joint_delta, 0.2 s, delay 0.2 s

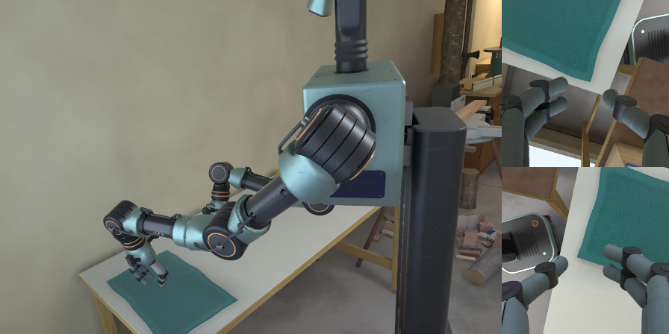R joints 9 -3 100 16 -104 18, 480 -146 234, 7 32 -94, 97 -23 0, 36, tips 0 -27 146, 12 26 146, -12 26 146. L joints 41 -14 51 2 -93 -4, 601 53 234, -5 -22 -97, -97 23 0, 36, tips 0 27 145, 12 -26 147, -12 -26 147. Torso joints 945. Base. Camera 32 798 876, 29 -89 -35, -96 -27 -10

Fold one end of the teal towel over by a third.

R502500503500495502501t500500500i500500500m500501500 L502500503500495501501t500500500i500500500m500500500 T488 B500500500
